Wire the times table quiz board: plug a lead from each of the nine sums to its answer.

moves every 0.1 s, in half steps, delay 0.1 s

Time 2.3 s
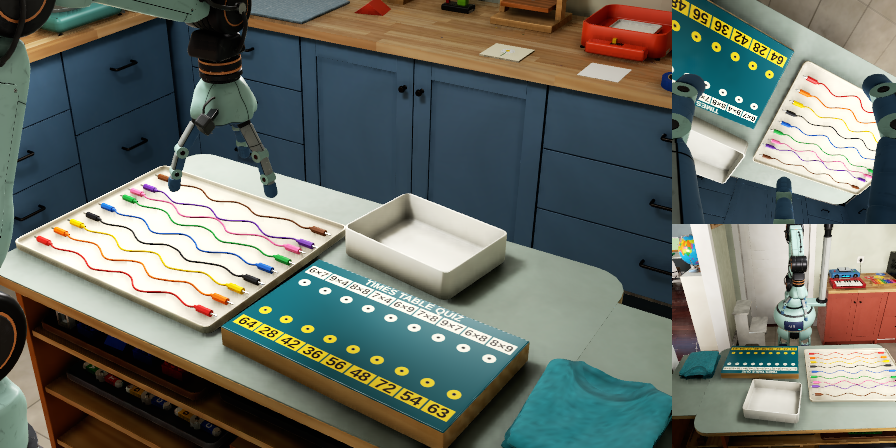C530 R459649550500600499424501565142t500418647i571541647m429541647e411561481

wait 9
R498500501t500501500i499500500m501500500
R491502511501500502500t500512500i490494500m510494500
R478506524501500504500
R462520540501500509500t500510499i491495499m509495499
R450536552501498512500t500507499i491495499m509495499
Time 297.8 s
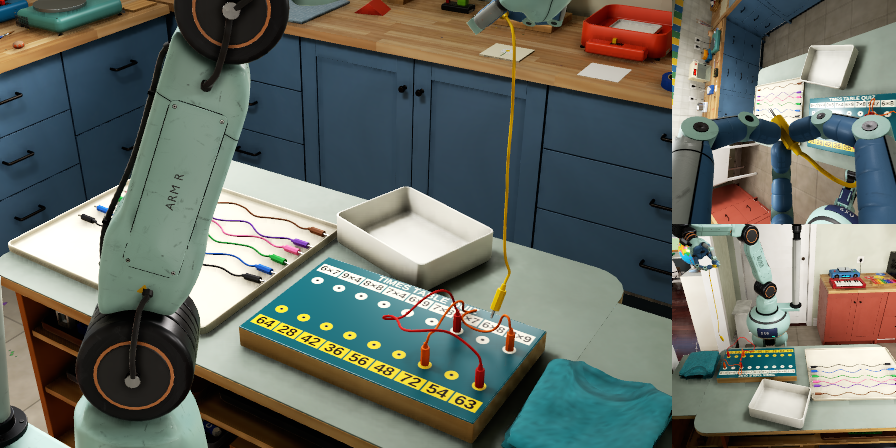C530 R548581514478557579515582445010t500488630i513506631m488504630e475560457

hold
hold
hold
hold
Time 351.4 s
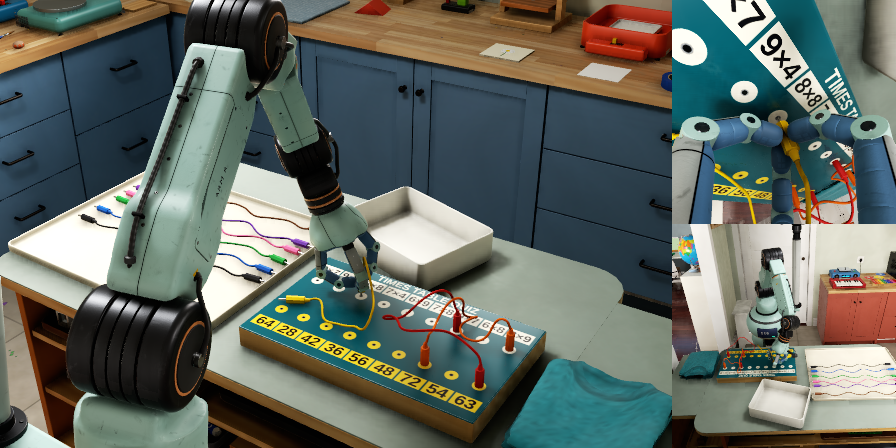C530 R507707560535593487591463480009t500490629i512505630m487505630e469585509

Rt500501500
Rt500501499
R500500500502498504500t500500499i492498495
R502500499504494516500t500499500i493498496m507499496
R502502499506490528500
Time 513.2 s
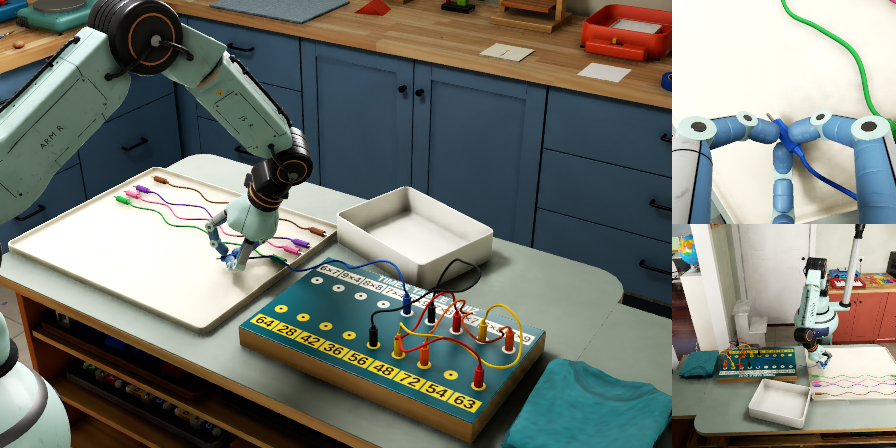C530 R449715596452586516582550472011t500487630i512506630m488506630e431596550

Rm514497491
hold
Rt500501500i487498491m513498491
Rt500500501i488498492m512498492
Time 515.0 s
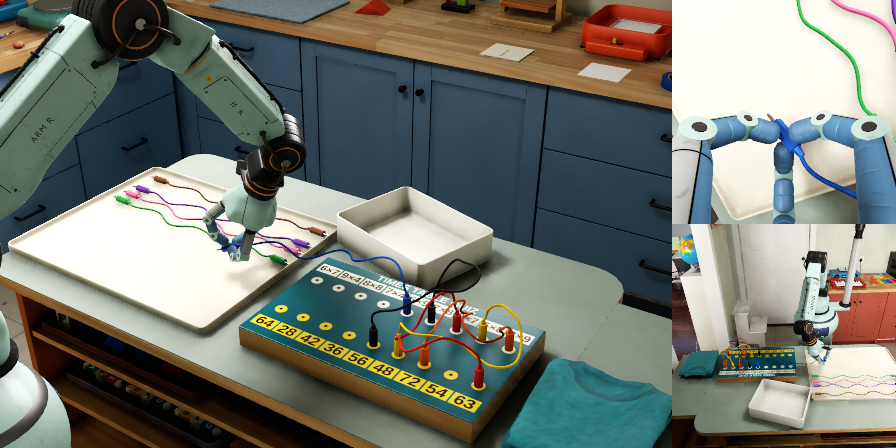C530 R451707594459589521589544489011t500487630i512507630m488507630e426587545

R540440440536452458500
R549450430533452457500i487498491m514498490
R551466427529456457500
R553476426525458457500
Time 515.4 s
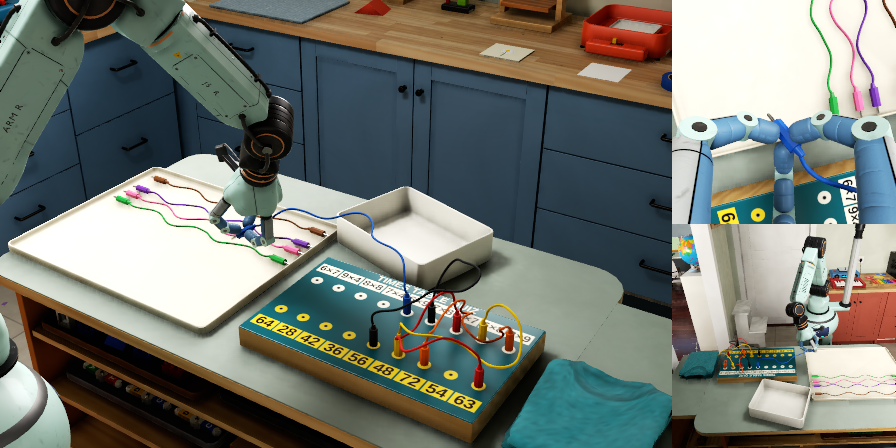C530 R460693581477591536595512529011t500487630i512507630m488507630e418574532

R553486426522458456500i487499492m513498491
R553494426520460457500
R553498426519462456500
R550500429516464455500
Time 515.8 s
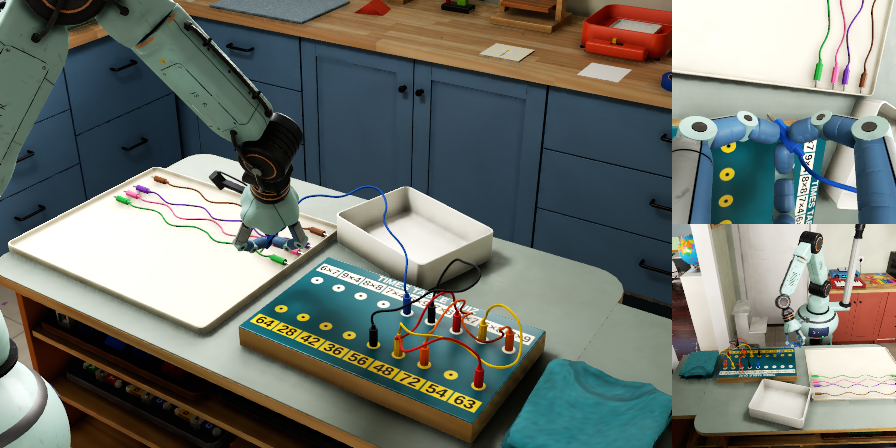C530 R472689565493587548580476555011t500487630i512507630m488507630e418570522

R550500429514464454500
R552502428512464450500
R550508432510466451500
R543516440507470458500
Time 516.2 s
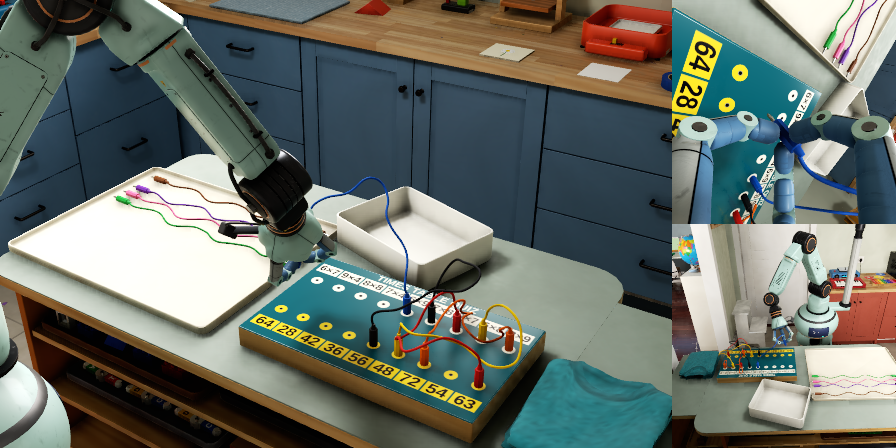C530 R484689549508580559548445568011t500487630i512507630m488507630e423571514

R533528457505478468500
R523540471504486478500
R511544487501494488500
R503542496500498496500t500500501
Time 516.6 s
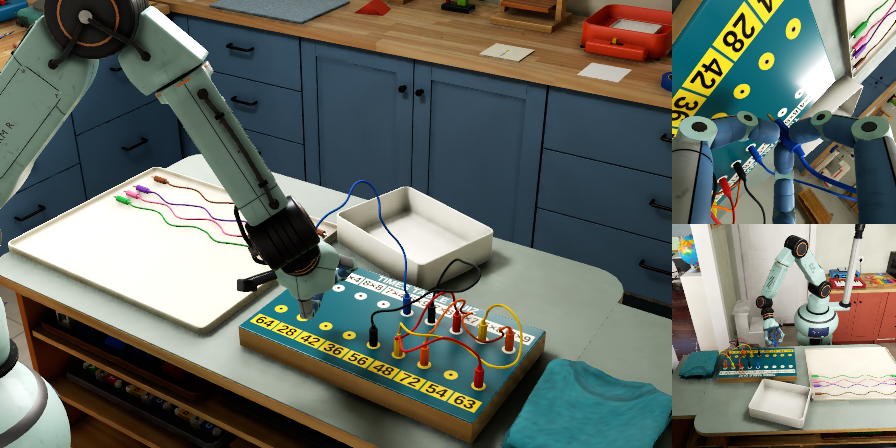C530 R492695540517574565521433571011t500487630i512507630m488507630e431577508

R498532501
R500520500m514498491
R500510500m513499492
hold
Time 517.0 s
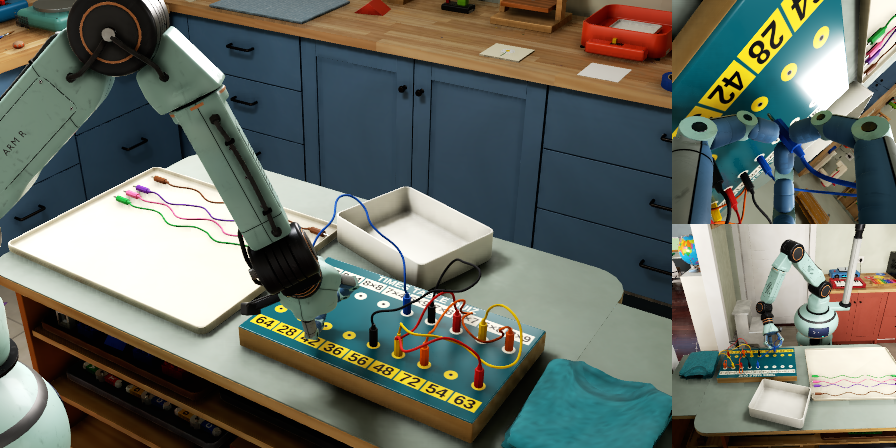C530 R493702539518573566519432571011t500486631i512507630m488507630e436581508

Ri488499492m512499492
hold
Ri488499493
R500502500
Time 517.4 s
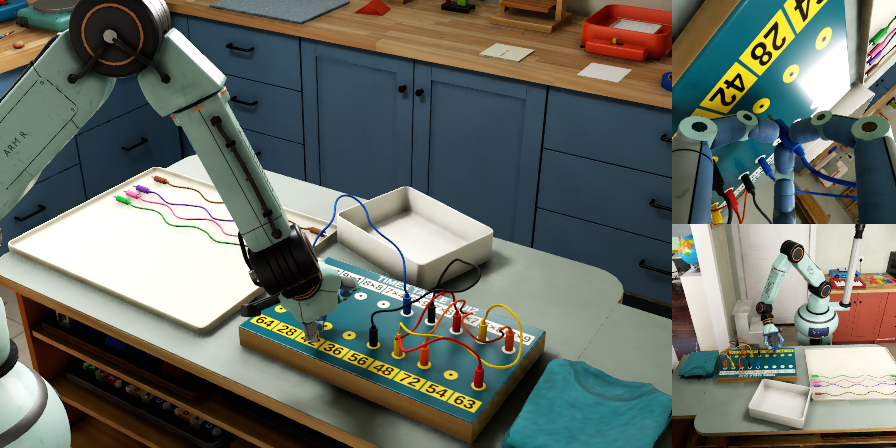C530 R493703539518573565519432571011t500486631i512507630m488507630e436581508

R500506500500500504500
R502508499
R501510497499500503500i489499493m512499493
R499508498
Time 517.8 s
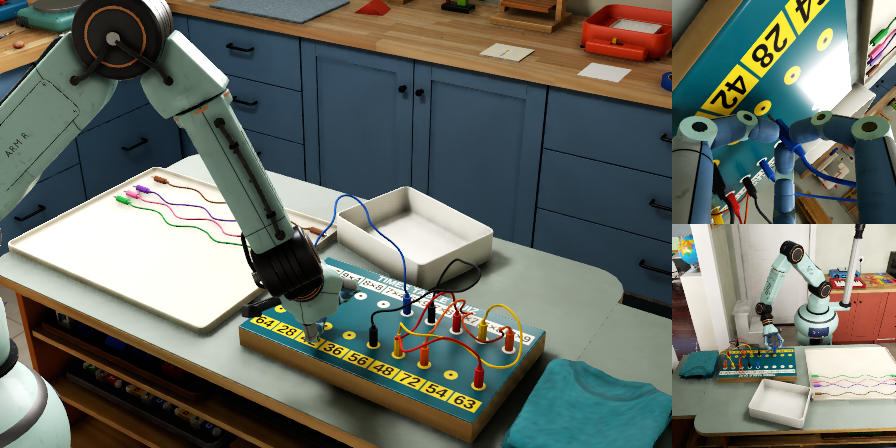C530 R493704539516574566520432571011t500487631i512507630m488507630e437582508

R500506500
R501504502m512498492
R501504502
R501504502
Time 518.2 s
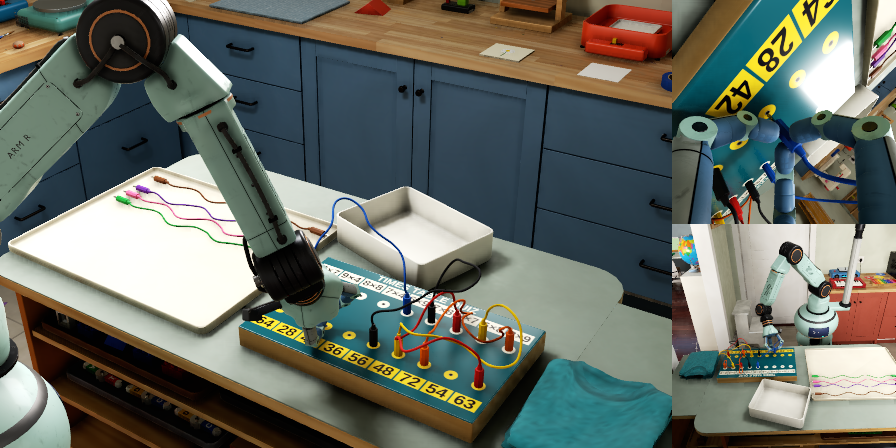C530 R493705539516574565521433571011t500487631i512507630m488508630e438583508

R501504502
R501504502
R500504500t500500499m511498493
R499504498
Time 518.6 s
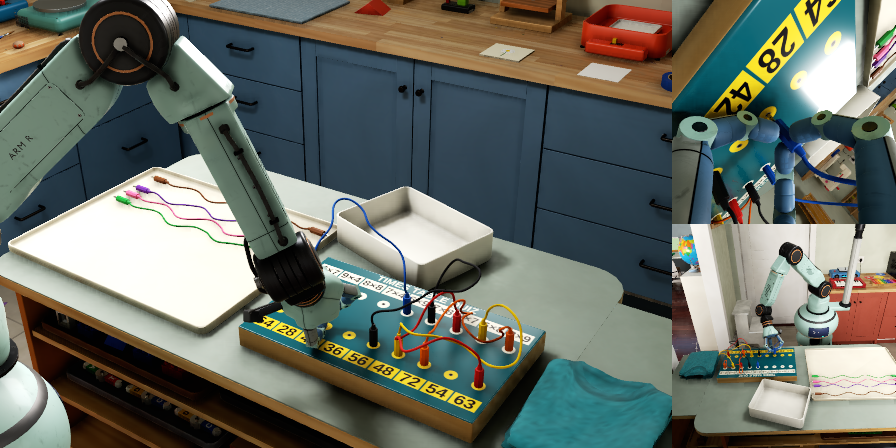C530 R493706539516574565521433571011t500487631i512507630m488507630e439584508

R499504498i488499493m512498492
R500504500t500505496i491495493m509494493
Ri490494493m510494493
Rm510494493
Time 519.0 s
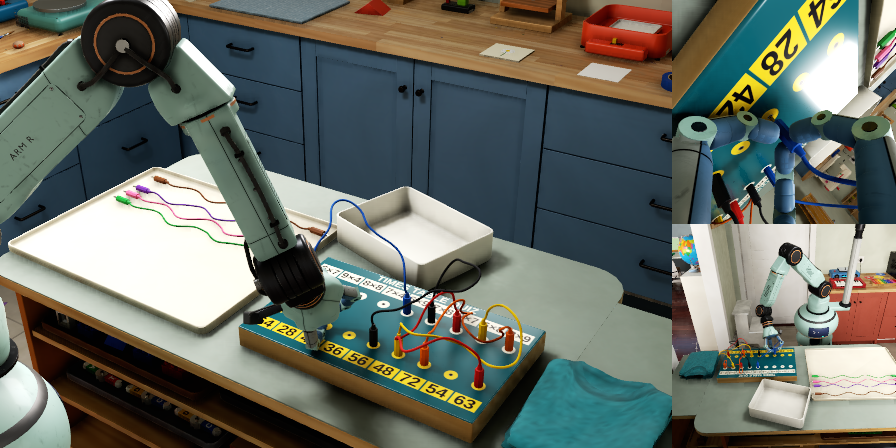C530 R493707539516574565521433571011t500488630i512507630m488507630e439584508

Ri489496493
Rt500502500
R500500500m511496492
Rt500501501i489497492
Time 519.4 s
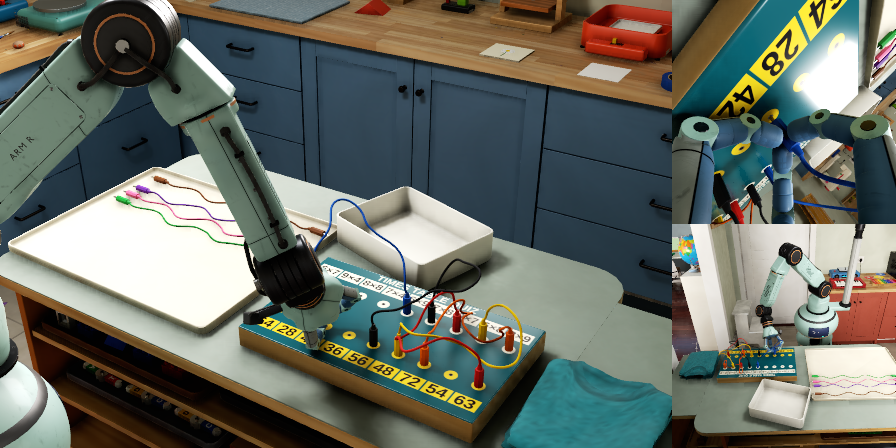C530 R493707539516574565521433571009t500490627i512505630m488506630e439584508

R500500500498500501500
R501500502489498501500
R501500502480496504500t500500501m511497493
R501500502472496506500i489497493
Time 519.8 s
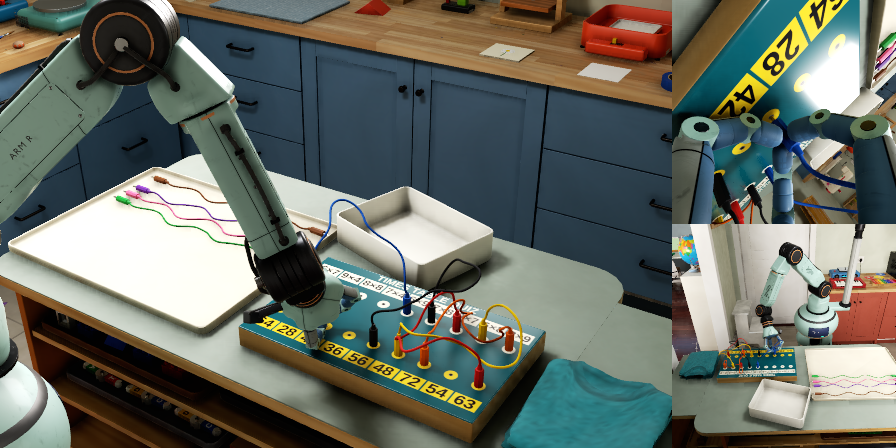C530 R493707539515576563521435574009t500490628i512505630m488506630e438583509

R500500500467496506500i489498493
R500500500465496507500i490498493m510498493
R503498501464496508500t500501499i492497495m508497495
R501498502461496508500t500500499i493498495m507497495
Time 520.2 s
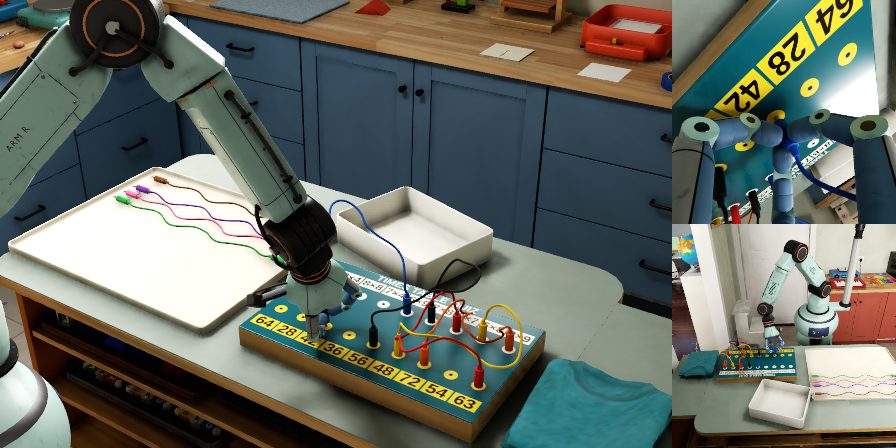C530 R493707539509589544521455587009t500490629i512505630m488506630e434580514

R501498502463496507500i493498496m507498496
R501500502465496507500t500499501i493499496
R500500500467496506500t500500501
R500500500470496507500t500501500i492498495m508498495
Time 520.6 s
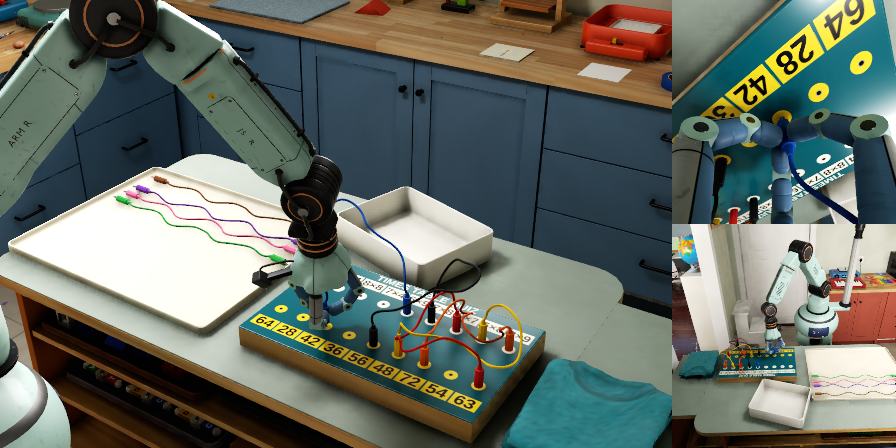C530 R493707539503598517519482597009t500489628i513504630m487505630e432580521

R500500500475496504500
Rt500501499
R499502498496500500500m507498496
Rt500500499i493499496
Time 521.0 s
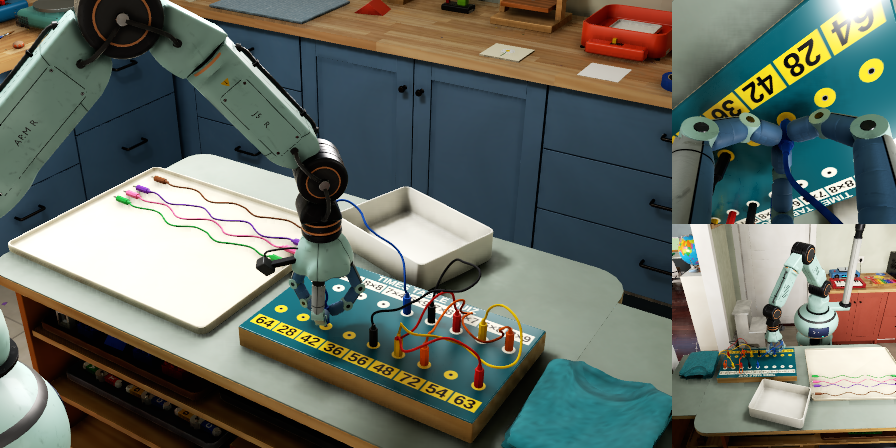C530 R493707538500600500517500599009t500489629i513505630m487505630e432581525

hold
Rt500503498i491497494m509497494
R501500502t500506496i487495491m513495491
R502500504
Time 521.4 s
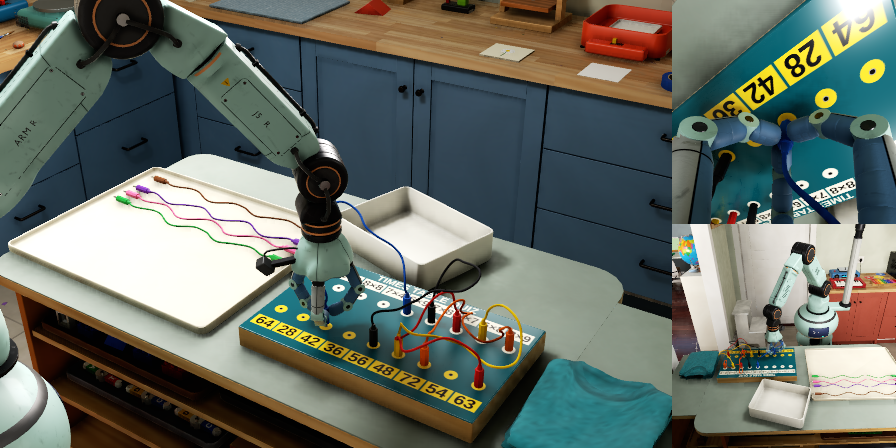C530 R493707538500600500517500599009t500488629i512504630m487505630e432581525

R502502504t500508496i484494489m516493489
hold
R499500503
Ri484493489
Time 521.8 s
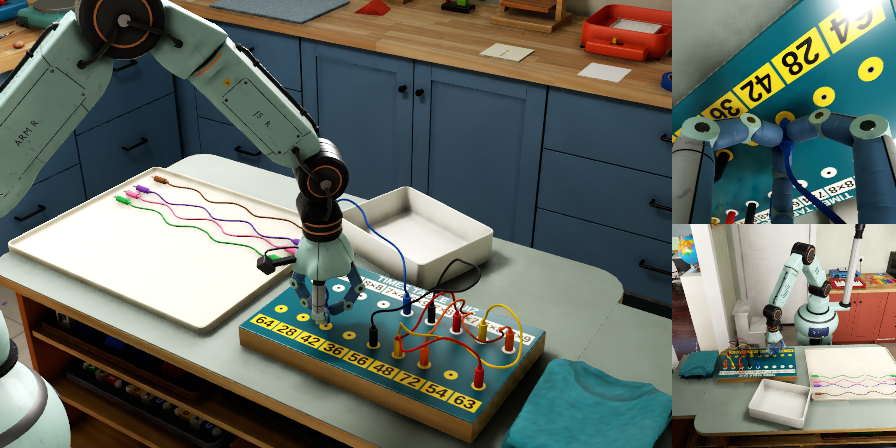C530 R493707539500600500517500599008t500490629i512505630m488505631e432582525

R500502500i484493488
hold
hold
R500498500
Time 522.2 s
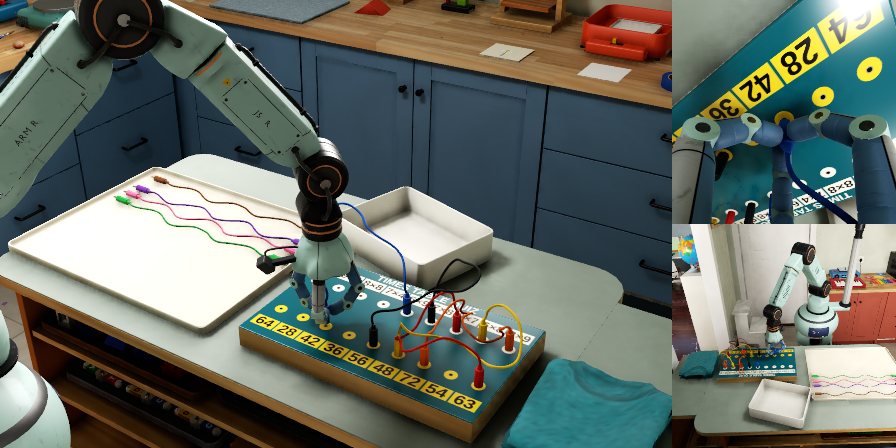C530 R493707539500600500517500599008t500490629i512505631m488505631e432582526

R500494500
R500486500500498500500
R500474500500494500500
R502458499500490500500
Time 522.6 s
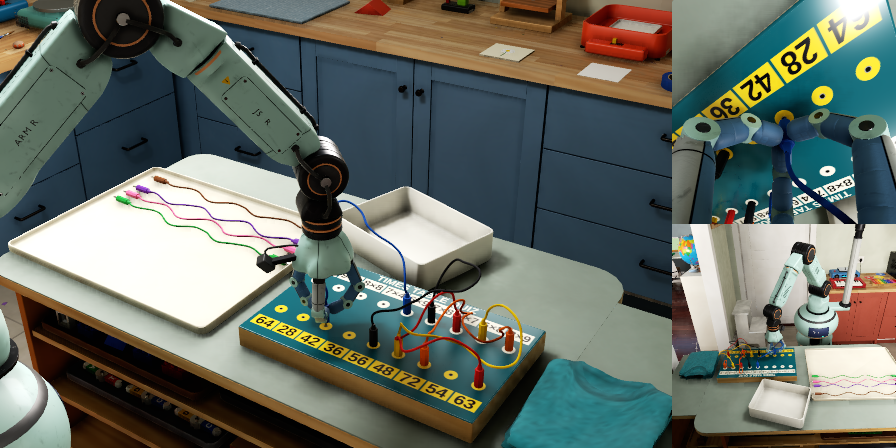C530 R493706539500600500517500599008t500490629i512505631m488505631e431581525

R504442498500484500500
R510428493501478502500
R517416489501474502500
R528412480500472500500
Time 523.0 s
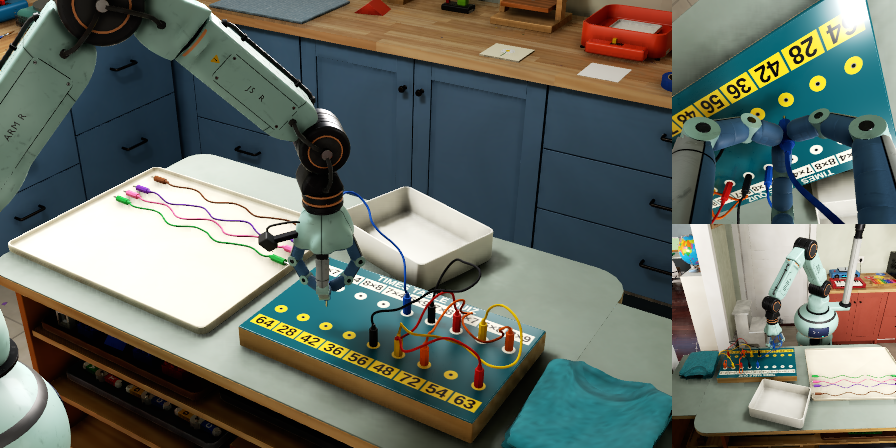C530 R494693538500600500505500600008t500490629i512505631m488505631e426576523

R542410473500470500500
R558420464498470501500
R570434457498472501500
R582448451500472500500
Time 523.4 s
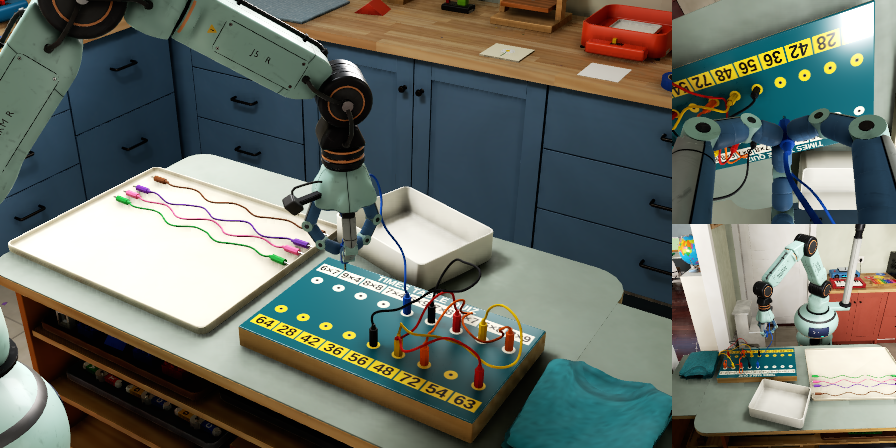C530 R503674532500600500483500599008t500490629i512505631m488505631e425574519

R590462447500474500500
R591474446500476500500
R588486448499480498500
R581502452499488498500
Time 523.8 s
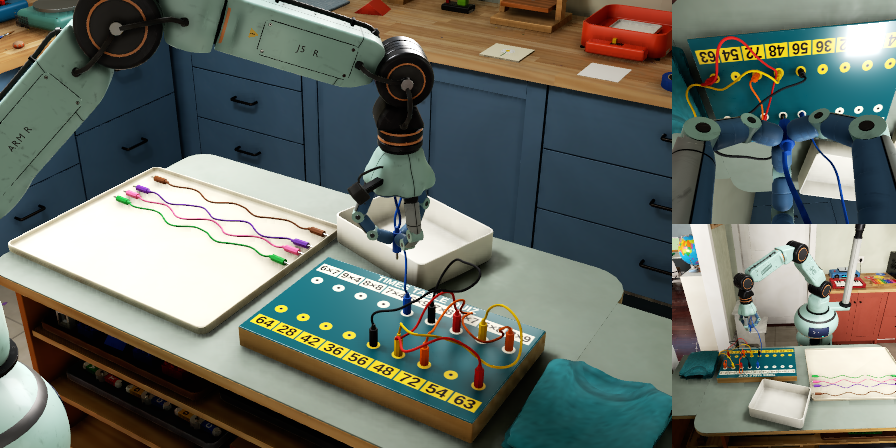C530 R522665521499600500463500593008t500490629i512505631m488505631e437583514

R574514455501494497500
R561528465
R545536473
R531538481
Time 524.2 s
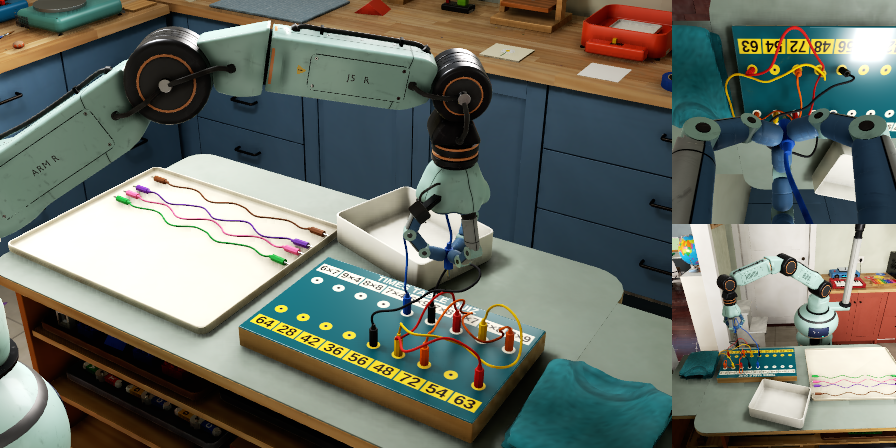C530 R537668511499600500458499591008t500490629i512505631m488505631e450598508

R518534490500500500500
R509526495
R504518498
R502508499
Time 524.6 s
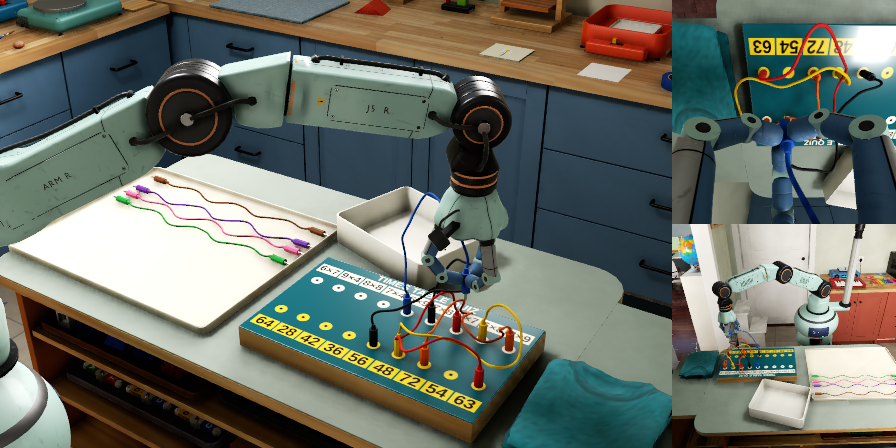C530 R542675508499600500458499591008t500490629i512505631m488505631e455606507

hold
hold
hold
hold
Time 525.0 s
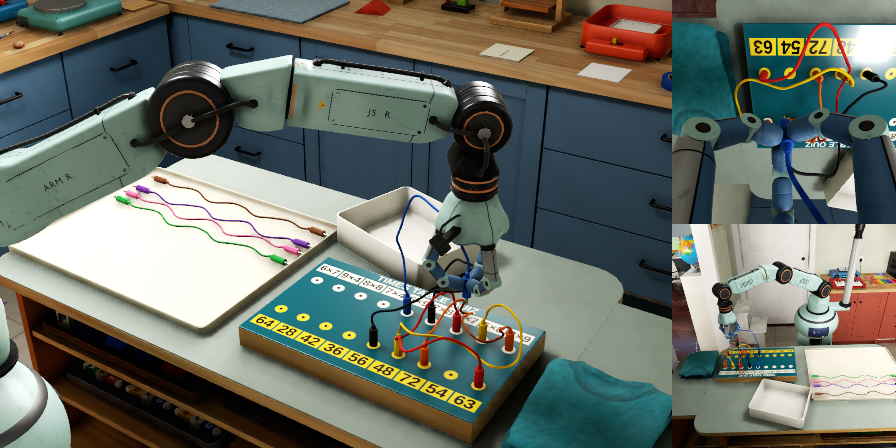C530 R542676508499600500458499591008t500490629i512505631m488505631e455606507

hold
R509504495
R516510491499500498500
R516524491
R512534496
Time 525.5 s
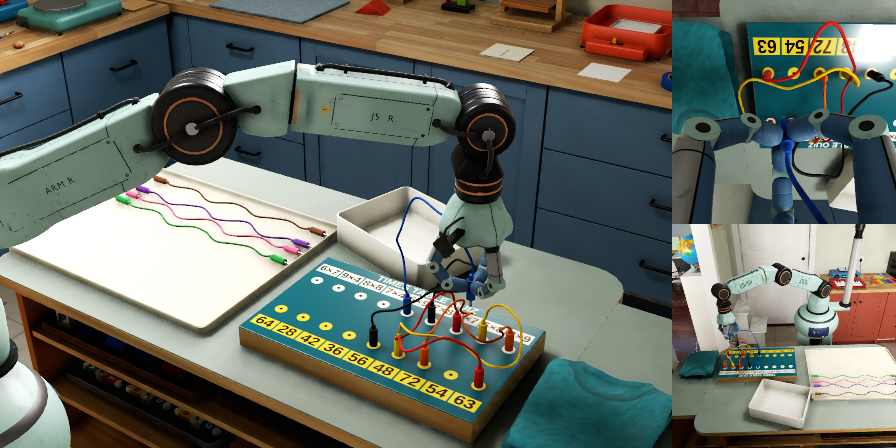C530 R544677507500600500458500591008t500490629i512505631m488505631e456609506

R498538505
R485538515
R477536517
R478536514
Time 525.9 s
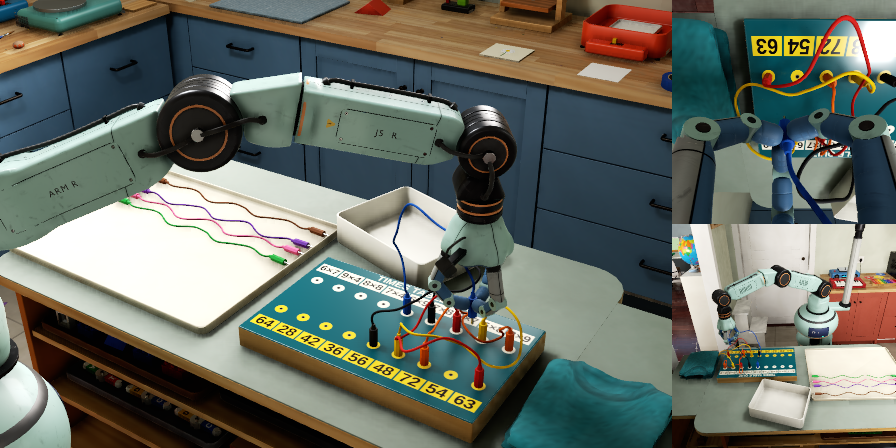C530 R544685508500600500458500591008t500490629i512505631m488505631e457610507

R485536510t500509494i482492487m517492487
R492538507
R497536504
R498536501
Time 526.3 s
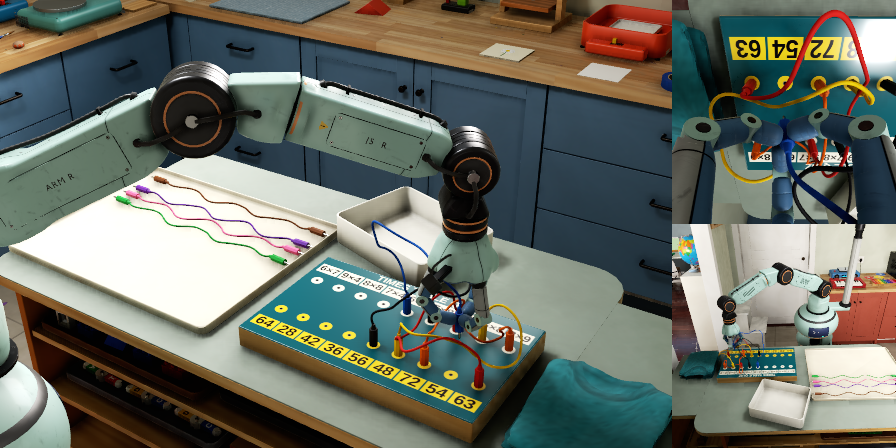C530 R540693511500600500458500591008t500490630i512504632m488504632e455608509

R500528500
R500518500
R500508500
hold
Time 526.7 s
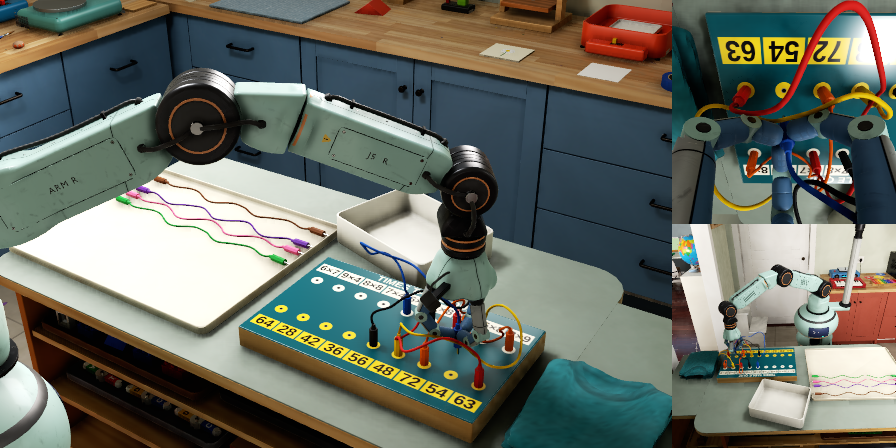C530 R540699511500600500458500591008t500490630i512504632m488504632e456610509

hold
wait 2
R497506495
R495510491
R491514487
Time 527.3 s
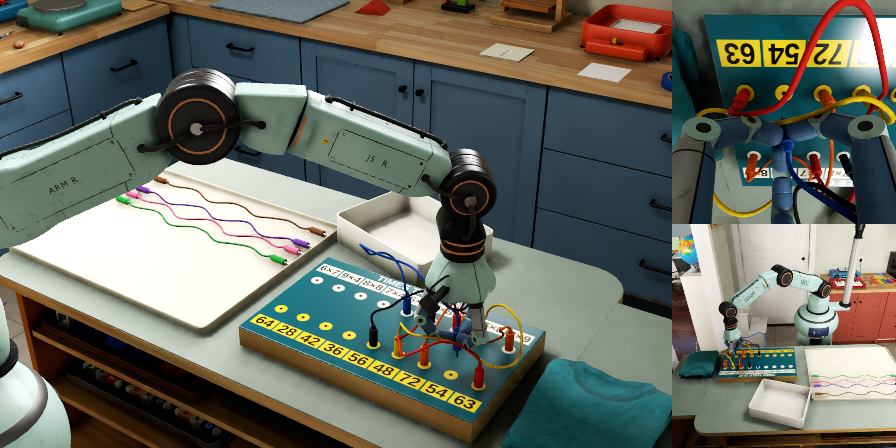C530 R540701510500600500458500591008t500490630i512504632m488504632e456610509

R490514485
R491512487
R494510489
hold
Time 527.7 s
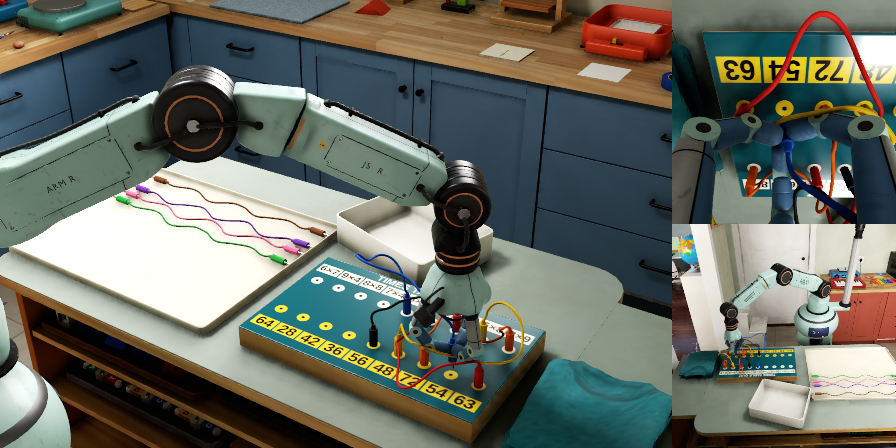C530 R538703507500600500457500591008t500490630i512504632m488504632e456608508

hold
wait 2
R498502501
R498504501
R498506501
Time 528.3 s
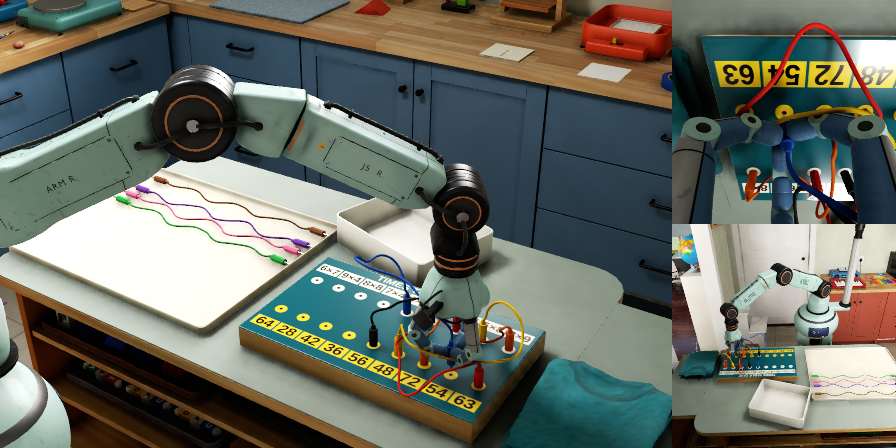C530 R538704507500600500457500591008t500490630i512504632m488504632e456608508

R498508501
R500508500
R500508500
R500508500
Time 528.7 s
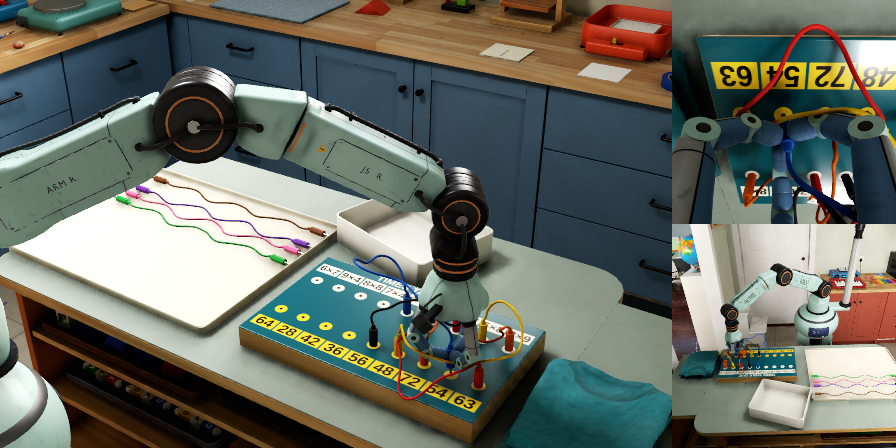C530 R538705507500600500458500591008t500490630i512504632m488504632e456609508

R500508500
R500506500
R500506500
R500508500
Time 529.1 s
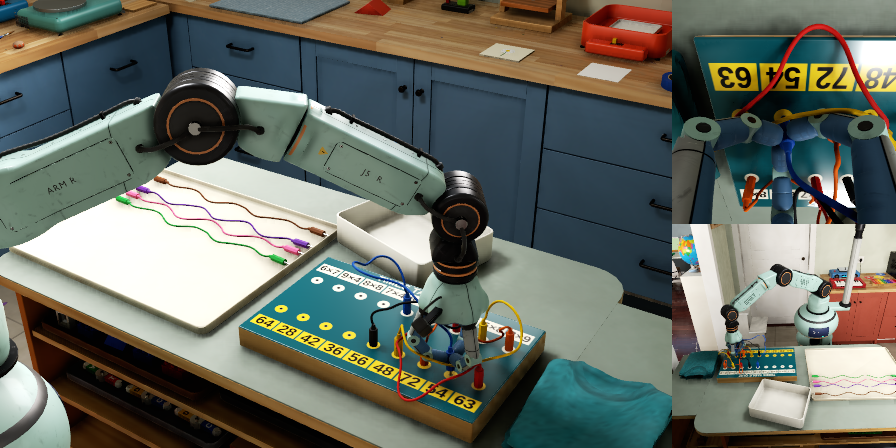C530 R538707507500600500458500591008t500490630i512505632m488504632e456609508

hold
hold
R500500500
hold
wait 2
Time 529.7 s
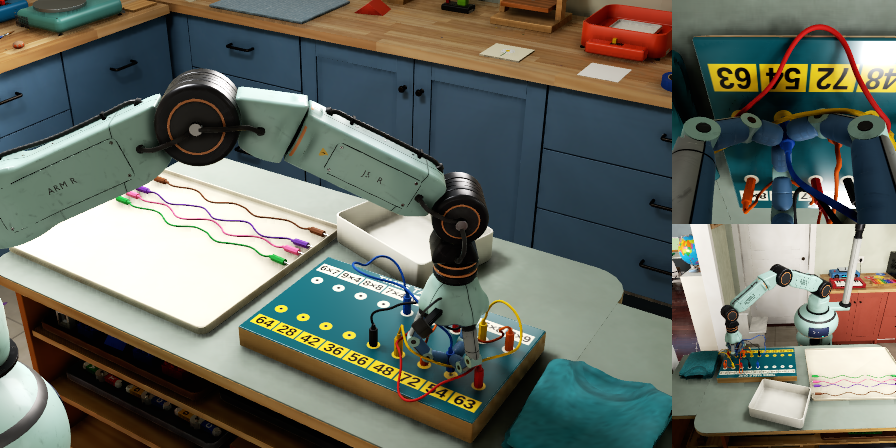C530 R538707507500600500458500591008t500490630i512504632m488504632e456610508

hold
hold
R501500497
R501502497
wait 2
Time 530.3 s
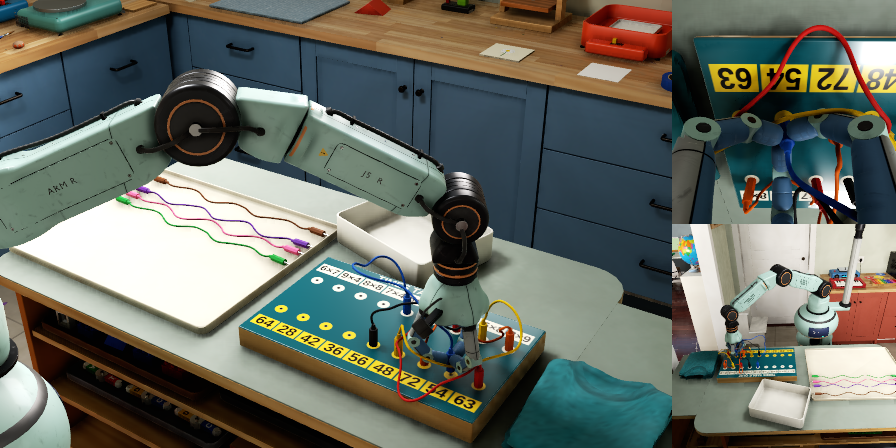C530 R538707507500600500457500591008t500490630i512505632m488504632e457610508

Rt500512492i479491483m521491483
Rt500516488i475488477m525488477
R501506497i474488476m526488476
R502510499t500516487i474487475m526487475
R500514500t500516487
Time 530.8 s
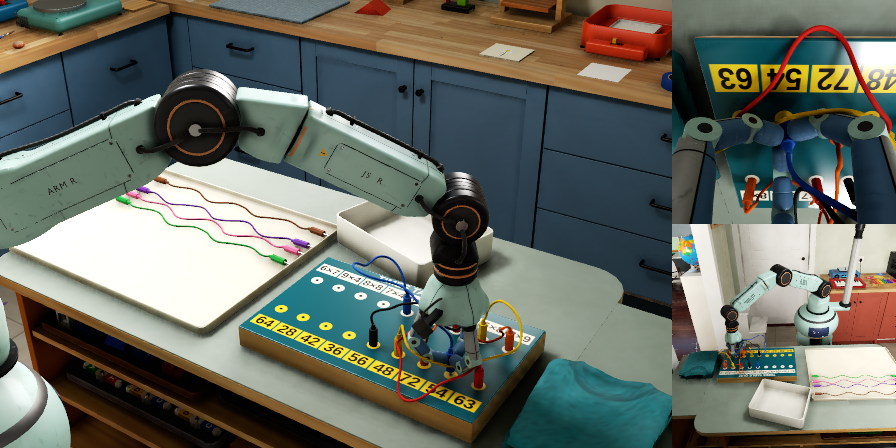C530 R538707507500600500457500591007t500491630i512505632m488505632e457610508

R500516500
R500518500
R500522500
R500524500
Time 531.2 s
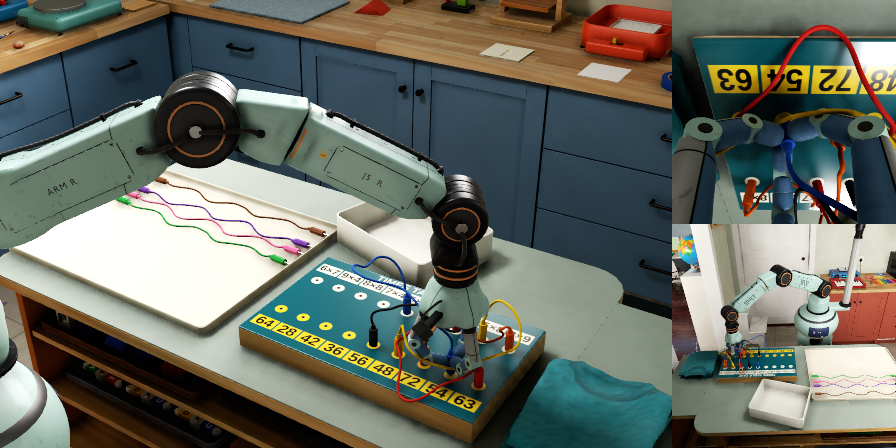C530 R538708507501600500457500591008t500491630i512505632m488505632e457610508

R500526500
R500522500
hold
hold
